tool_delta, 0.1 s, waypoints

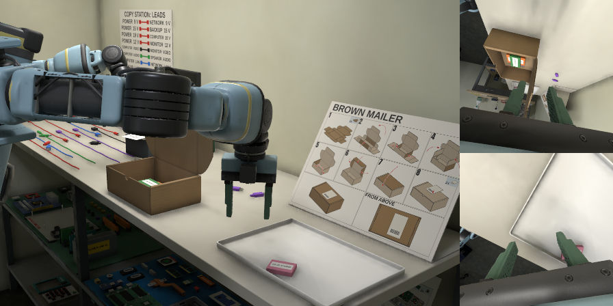R 43 406 1024, -1 100 0, 99 1 -12, 68. L -270 296 1557, 45 71 -55, 78 -1 63, 37. Base. Camera 495, 0 26 96, 100 -1 0

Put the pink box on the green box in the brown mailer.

R455546506500500518500 L500501500500501499500 B500500500
